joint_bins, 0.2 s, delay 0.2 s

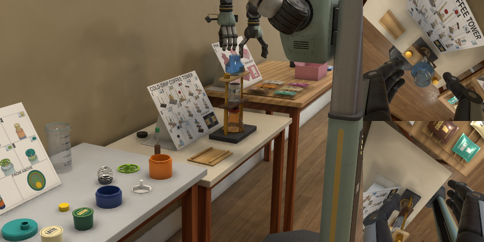R joints 134 65 -135 114 -79 14 -84, 450 -397 330, -1 0 -100, -79 -62 1, 100, tips 0 -59 145, 23 58 147, 0 58 147, -23 57 147. L joints 127 3 -107 100 -69 34 -38, 443 -54 421, 0 1 -100, 69 -72 -1, 82, tips 0 51 145, 23 -48 146, 0 -49 146, -23 -48 147. Torso joints 790. Base. Camera -485 1948 732, 48 -83 -29, -87 -50 -1

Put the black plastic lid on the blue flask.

128 128 128 128 128 128 128 203 128 128 128 128 128 128 128 128 128 128 128 128 125 135 123 123 124 125 182 167 128 128 128 128 128 128 128 128 128 128 128 128 128 128 128 128
